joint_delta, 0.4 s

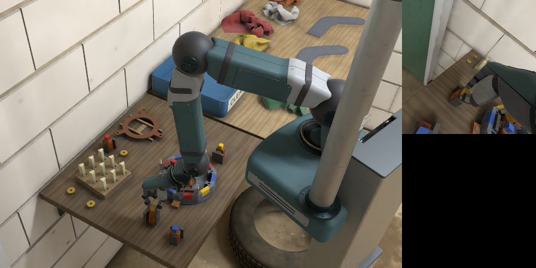R joints -37 71 118 -48 16, 393 281 83, -6 16 -99, 91 41 1, 4, tips 15 33 124, 16 58 126, 7 44 66. Torso joints 903. Base. Camera -327 785 1214, 53 -50 -68, -66 -75 5

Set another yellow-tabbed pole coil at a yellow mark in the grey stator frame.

R525586518283835496t501513496i502487496m500500497 B500500500
